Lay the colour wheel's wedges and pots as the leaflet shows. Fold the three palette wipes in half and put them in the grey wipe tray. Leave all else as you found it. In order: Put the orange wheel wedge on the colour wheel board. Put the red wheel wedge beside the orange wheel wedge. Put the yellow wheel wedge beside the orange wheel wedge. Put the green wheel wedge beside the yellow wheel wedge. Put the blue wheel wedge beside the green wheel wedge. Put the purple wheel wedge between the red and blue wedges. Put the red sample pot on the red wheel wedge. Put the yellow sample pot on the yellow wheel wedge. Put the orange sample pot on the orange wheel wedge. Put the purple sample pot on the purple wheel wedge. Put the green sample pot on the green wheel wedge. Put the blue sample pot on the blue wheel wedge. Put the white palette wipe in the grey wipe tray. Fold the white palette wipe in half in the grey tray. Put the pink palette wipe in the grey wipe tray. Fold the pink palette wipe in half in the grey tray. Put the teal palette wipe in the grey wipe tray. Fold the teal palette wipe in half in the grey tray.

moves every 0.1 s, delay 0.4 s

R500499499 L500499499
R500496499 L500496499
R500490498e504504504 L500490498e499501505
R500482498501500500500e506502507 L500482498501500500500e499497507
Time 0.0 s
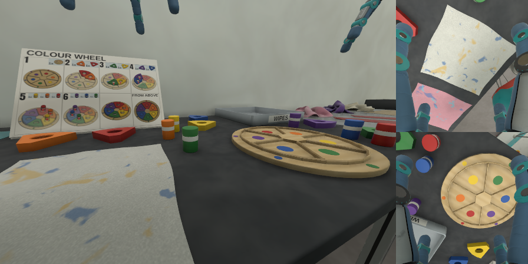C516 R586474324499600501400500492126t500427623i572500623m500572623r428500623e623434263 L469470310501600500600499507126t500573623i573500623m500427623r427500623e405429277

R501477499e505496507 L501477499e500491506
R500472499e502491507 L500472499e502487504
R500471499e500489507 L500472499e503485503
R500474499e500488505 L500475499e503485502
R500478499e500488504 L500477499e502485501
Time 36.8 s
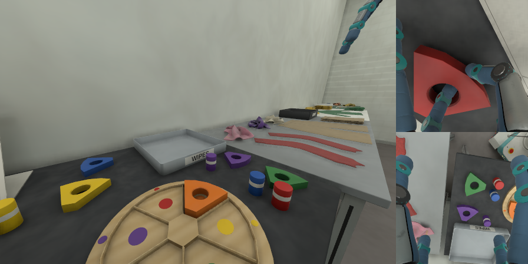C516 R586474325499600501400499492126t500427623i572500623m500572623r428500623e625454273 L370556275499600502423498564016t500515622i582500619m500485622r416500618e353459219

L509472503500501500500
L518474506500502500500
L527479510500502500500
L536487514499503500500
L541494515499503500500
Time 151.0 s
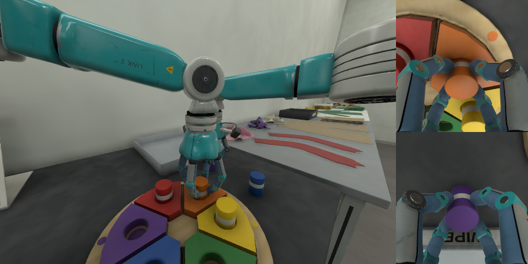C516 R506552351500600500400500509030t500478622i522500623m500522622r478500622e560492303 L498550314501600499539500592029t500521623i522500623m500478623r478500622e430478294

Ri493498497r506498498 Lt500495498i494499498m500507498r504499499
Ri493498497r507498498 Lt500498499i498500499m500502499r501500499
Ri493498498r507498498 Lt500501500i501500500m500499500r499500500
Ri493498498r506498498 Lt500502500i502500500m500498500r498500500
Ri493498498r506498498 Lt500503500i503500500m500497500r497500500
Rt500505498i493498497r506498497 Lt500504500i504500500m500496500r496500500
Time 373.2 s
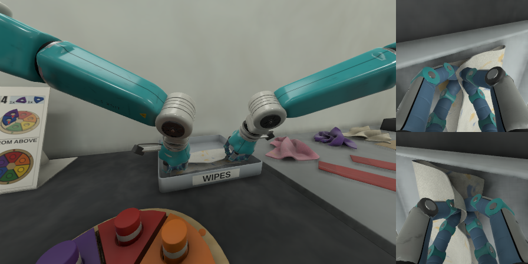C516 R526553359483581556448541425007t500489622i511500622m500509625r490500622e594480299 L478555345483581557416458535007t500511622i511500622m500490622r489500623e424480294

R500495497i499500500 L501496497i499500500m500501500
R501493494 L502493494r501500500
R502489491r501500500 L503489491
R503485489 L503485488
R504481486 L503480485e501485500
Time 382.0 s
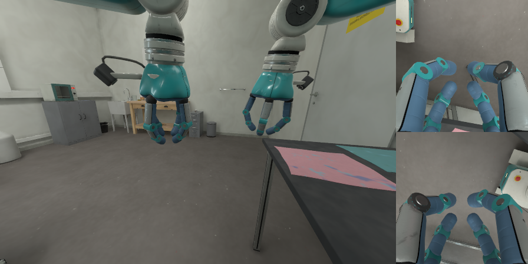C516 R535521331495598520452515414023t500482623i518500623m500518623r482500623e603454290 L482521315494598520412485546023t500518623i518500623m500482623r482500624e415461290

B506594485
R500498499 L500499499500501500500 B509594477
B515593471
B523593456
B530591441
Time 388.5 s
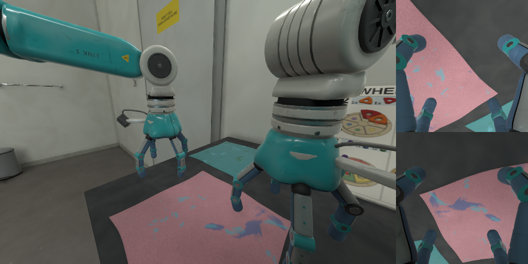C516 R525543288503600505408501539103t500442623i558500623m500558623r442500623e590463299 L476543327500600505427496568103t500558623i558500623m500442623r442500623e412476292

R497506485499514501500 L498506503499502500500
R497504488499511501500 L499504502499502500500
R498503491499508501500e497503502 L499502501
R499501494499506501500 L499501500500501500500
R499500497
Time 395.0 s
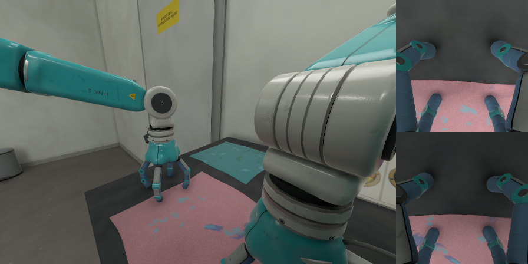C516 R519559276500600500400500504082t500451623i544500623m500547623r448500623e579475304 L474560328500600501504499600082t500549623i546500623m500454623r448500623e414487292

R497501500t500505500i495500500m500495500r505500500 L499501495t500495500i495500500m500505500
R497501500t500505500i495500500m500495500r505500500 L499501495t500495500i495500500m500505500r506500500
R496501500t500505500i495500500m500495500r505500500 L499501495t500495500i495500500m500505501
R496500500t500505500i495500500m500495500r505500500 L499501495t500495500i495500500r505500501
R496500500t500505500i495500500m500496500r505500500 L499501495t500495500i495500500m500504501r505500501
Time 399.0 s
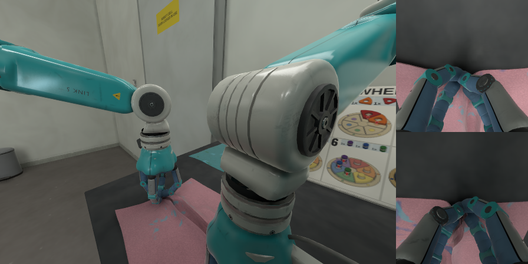C516 R509559277501600499400501504000t500498624i507500623m500511622r488500619e570477305 L474559318499600501504499600000t500501623i507500623m500488622r489500614e410486291

R501495500t500522484i471500477m500472480r517500489 L501497499t500478484i468500476m500531479r502500499
R501491500t500521485i472500478m500473481r516500490 L501493499t500478485i469500477m500530480r501500500
R501488500i473500479m500474482r515500491 L501489500t500479485i470500477m500529481r500500501
R502486499t500520486i473500480m500474483 L501485501t500479485i469500478
R502484500 L501483501i469500479
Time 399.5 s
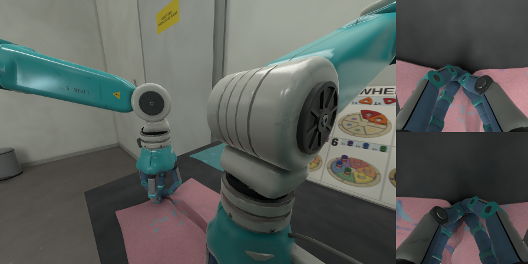C516 R509558277501600499400501504000t500498624i507500623m500511623r488500619e570477304 L474559318499600501504499600000t500501624i507500624m500488623r489500615e410485291

R502483500i474500481m500475484r514500492 L501483501t500479486i469500480m500528482
R502483500t500519487 L501483501i468500480
R502485500 L501485501t500480486i467500479
R501487500 L501487501i466500479
R501491499 L500491501
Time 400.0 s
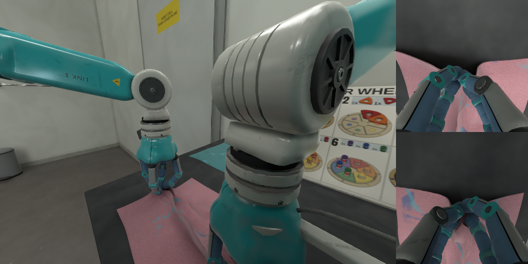C516 R510552277501600499400501504000t500498624i507500624m500511623r488500619e572473304 L475553318499600501504499600000t500501624i507500625m500488624r489500616e409482291

R501494499 L500493501
R500496499r513500492 Li466500477
hold
hold
hold
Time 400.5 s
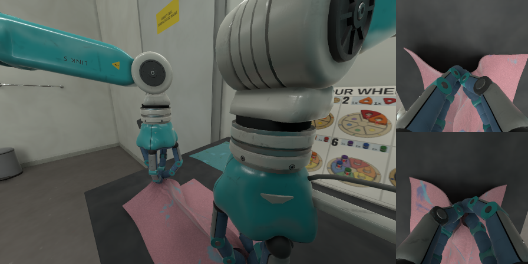C516 R511546277501600499400501504000t500498624i507500624m500511623r488500619e574468304 L475547319499600501504499600000t500502625i507500628m500489624r489500616e410479292

Ri475500482
hold
R501500499
hold
Rm500476484
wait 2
Lt500481486i467500478m500527482r499500500
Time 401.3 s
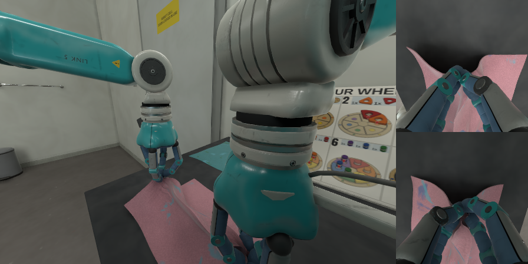C516 R511545277501600499400501504000t500498624i507500624m500511623r488500619e574467304 L475546319499600501504499600000t500502625i507500628m500489624r489500616e410478292

L500499499t500496494i484500489m500513491r492500503
Lt500518500i509500497m500488499r479500506
Lt500534500i533500496m500472500r472500507
Lt500534501i535500496m500467500r477500504
Lt500525499m500476500
Li515500498m500489499
Li505500499m500497500r497500500
L501498499t500502500i501500500
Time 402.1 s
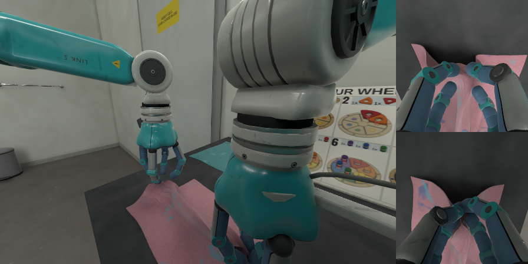C516 R511546277501600499400501504000t500498624i507500624m500511623r488500619e574468304 L475547319499600501504499600046t500529625i527500625m500470624r465500623e410479292

L503498498
L503497498
L503497498
L503497499
L503497499
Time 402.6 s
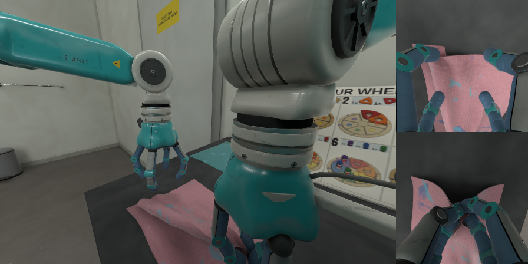C516 R511546277501600499400501504000t500498624i507500624m500511623r488500619e574468304 L475546319499600501504499600069t500541623i541500623m500459623r459500623e410479292

L503497498
L503497498
hold
L502497499
L503497498
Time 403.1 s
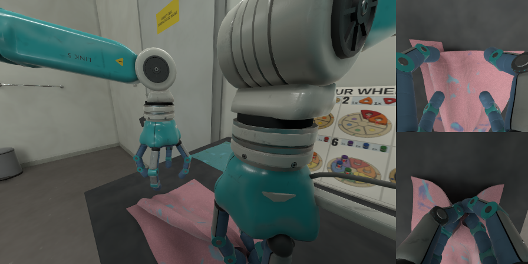C516 R511546277501600499400501504000t500498624i507500624m500511623r488500619e574468304 L477546319499600501504499600069t500541623i541500623m500459623r459500623e411478292

L504497498
L503498498
L502498498
L501498499
L501498499
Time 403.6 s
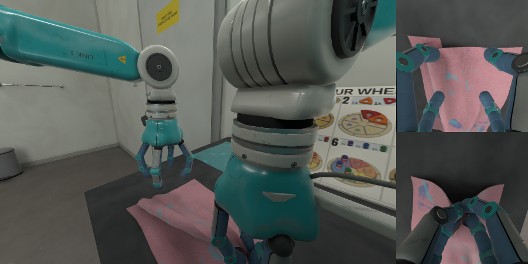C516 R511546277501600499400501504000t500498624i507500624m500511623r488500619e574468304 L478545318499600501504499600069t500541623i541500623m500459623r459500623e412478292

hold
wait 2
R500498500 L502500499500501501500
R501499501500501500500 L504502499499501502500
R503499502500502500500 L506505500497501503500
R504499503500503500500 L509507500496502504500
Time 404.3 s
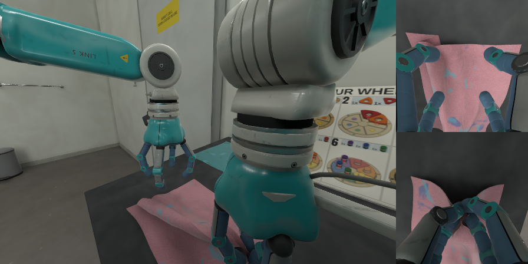C516 R511546277501600499400501504000t500498624i507500624m500511623r488500619e574468304 L479545318499600501504499600069t500541623i541500623m500459623r459500623e413478292

R505499504500504500500 L512510499496503505500
R506499504500505500500 L514512498496503506500
R506499505500505500500 L515513499495503506500
R506498505500505500500 L515513499494504506500
R505498504500504500500 L513511499495503505500
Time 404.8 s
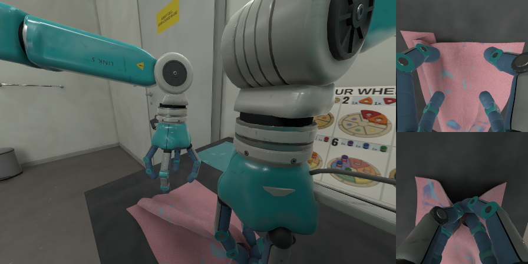C516 R512546279501600499400501507000t500498624i507500624m500511623r488500619e576467303 L482548318494600496506504600069t500541623i541500623m500459623r459500623e418479293

R505499503500503500500 L511508499497502504500
R503499502500502500500 L508506500498502503500
R502499501500502500500 L505504499498501502500
L502501499
hold
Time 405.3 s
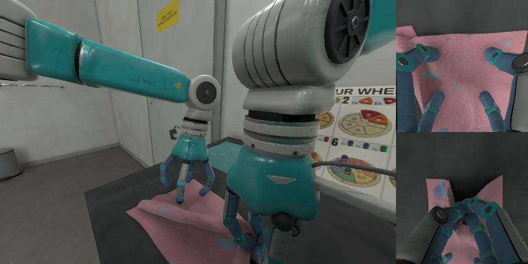C516 R515545282501600499401501516000t500498624i507500624m500511623r488500619e580467303 L489555318484598487511515598069t500541623i541500623m500459623r459500623e434484293

hold
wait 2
L500500499
hold
L500501499
hold
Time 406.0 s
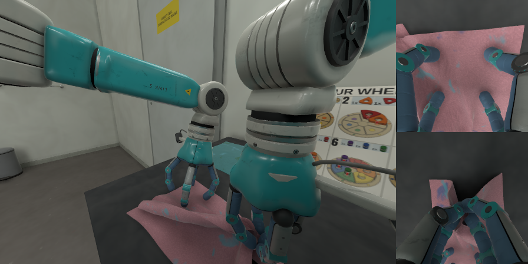C516 R516546282501600498402501518000t500498624i507500624m500511623r488500619e581467302 L491557318481597485512517598069t500541623i541500623m500459623r459500623e439486293

L500501500
hold
L500500499
L500500499
L500501499
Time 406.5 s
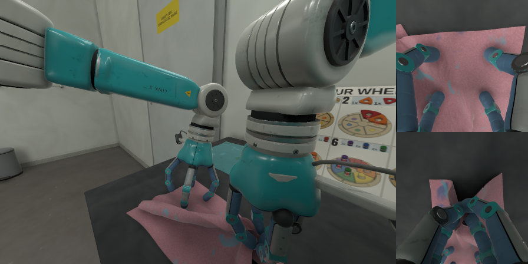C516 R516546282501600498402501518000t500498624i507500624m500511623r488500619e581467302 L491557318481597485512517598069t500541623i541500623m500459623r459500623e439487293

L501500499
L503500500
L505500501t500501500
L507500502
L509500503500501500500
L511500504t500503500r498500501
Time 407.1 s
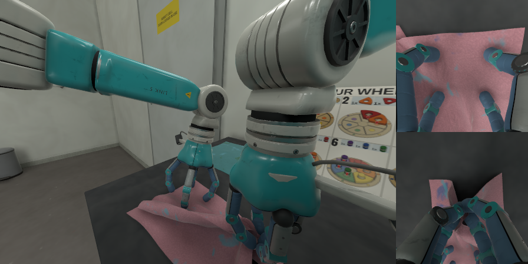C516 R516546282501600498402501518000t500498624i507500624m500511623r488500619e581467303 L491558318481597486512517598068t500540623i541500623m500459623r459500623e439487293

L513500505
L513499506t500504500r497500501
L513499506r496500501
L512500505t500503501r495500501
L512500505
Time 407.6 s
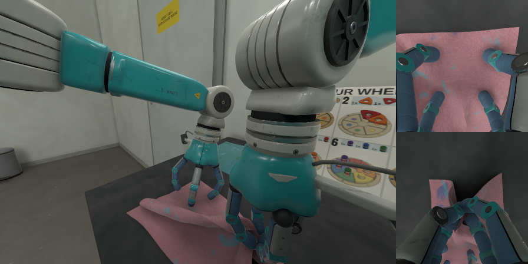C516 R516546282501600498402501518000t500498624i507500624m500511623r488500619e581467303 L496558320481597486512517598067t500539623i541500623m500459623r462500623e446488291

L510500504r494500500
L507500502r494500500e510506495
L505500501
Lt500503500r495500500
hold
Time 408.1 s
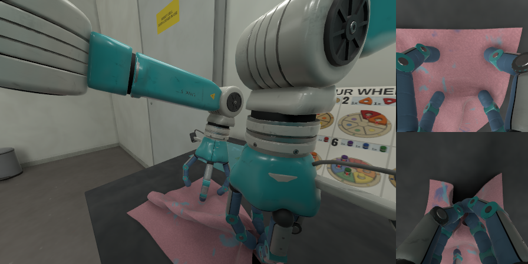C516 R516546282501600498402501518000t500498624i507500624m500511623r488500619e581467303 L501558323481597485512517598069t500541623i541500623m500459623r461500623e454489289

hold
hold
hold
hold
L501500500
L502500500501500499500
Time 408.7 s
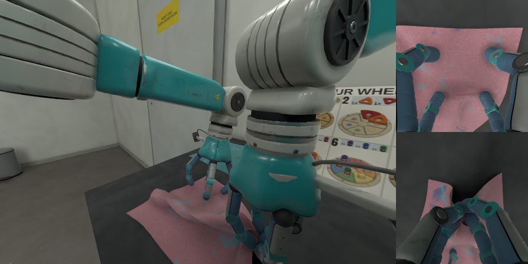C516 R516546282501600498402501518000t500498624i507500624m500511623r488500619e581467303 L502558324481597486512517598069t500541623i541500623m500459623r459500623e457490288

L503500501r495500501
L504501502501501498500
L506501502502502497500r496500501
L507501503503502496500
L508501504503502496500t500501501
L508500504503502496500r495500501
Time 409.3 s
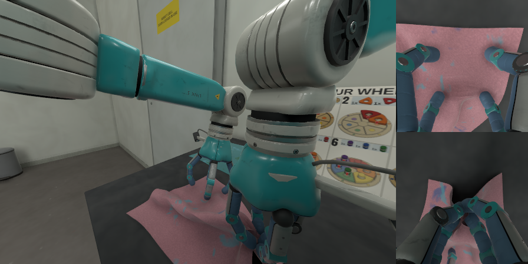C516 R516546282501600498402501518000t500498624i507500624m500511623r488500619e581467303 L503558324482597487513516598070t500542623i541500623m500459623r459500623e457490288

L509500503503501495500
L509501504503501495500
L508500504503502496500
L507500503502502497500t500500499
L506500502502501497500
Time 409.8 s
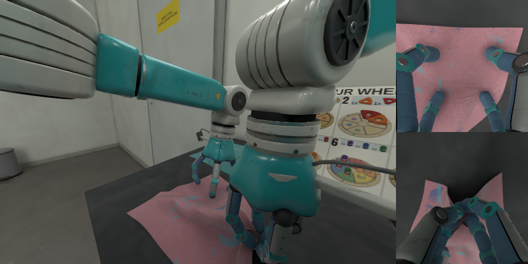C516 R516546282501600498402501518000t500498624i507500624m500511623r488500619e581467303 L507559327488599492517510598070t500542624i541500623m500459623r458500624e457490288

L503500501r497500500
L502500501501500499500t500499500
Lr498500500
hold
Lr498500500
